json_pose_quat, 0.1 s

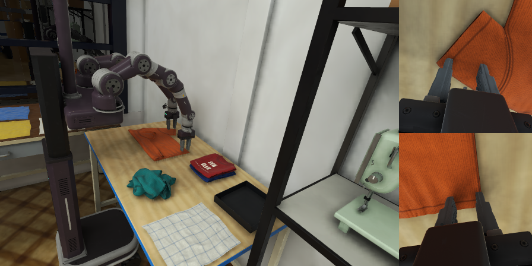R 511 -142 29, 0 0 -100, 100 -1 0, 32. L 581 165 33, 1 0 -100, -100 0 -1, 40. Base. Camera -194 -1191 711, 55 72 -41, 82 -56 11
{"right": {"position": [0.511, -0.142, 0.029], "rotation": [0.001, -0.709, -0.705, 0.000], "gripper": 0.032}, "left": {"position": [0.581, 0.165, 0.033], "rotation": [0.004, -0.707, 0.708, -0.002], "gripper": 0.040}, "base": [0.000, 0.000, 0.000]}

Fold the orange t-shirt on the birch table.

{"right": {"position": [0.512, -0.142, 0.025]}, "left": {"position": [0.582, 0.165, 0.030]}}
